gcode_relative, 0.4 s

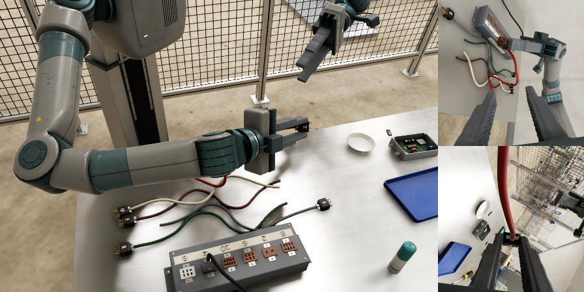R 682 -103 192, 19 94 -30, -29 34 89, 25. L 604 34 248, -2 -91 -40, 0 -40 91, 46. Camera 906 -668 697, -46 55 -70, 78 63 -1

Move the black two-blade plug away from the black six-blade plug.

T1 G91 G1 X-33.9 Y-8.6 Z23.2 A12.2 B11.3 C6.1 S0.0
T2 G91 G1 X10.5 Y-43.0 Z-10.4 A-14.3 B-0.2 C0.2 S46.0
